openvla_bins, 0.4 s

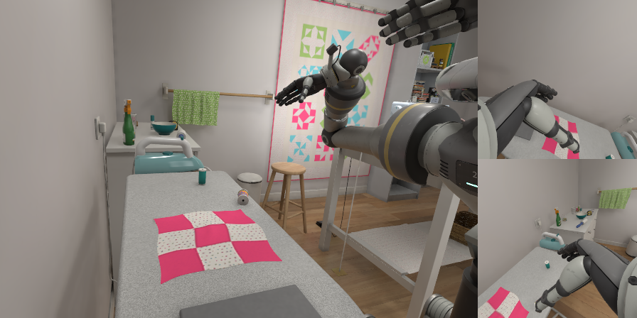R 147 -175 796, -66 72 -23, -53 -23 81, 81, tips 13 -10 103, 18 89 104, 3 90 105, -11 90 102, -24 88 86. L 233 -192 397, -64 22 74, 70 -23 67, 81, tips 13 10 103, 18 -89 104, 3 -89 105, -11 -90 102, -24 -88 86. Camera 1212, 7 -97 -25

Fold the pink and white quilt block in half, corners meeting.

122 131 127 134 125 127 238 128 134 129 128 122 129 128 122 128 128 122 128 128 124 130 119 131 127 122 129 128 238 128 122 129 128 134 129 128 134 128 128 134 128 128 132 130
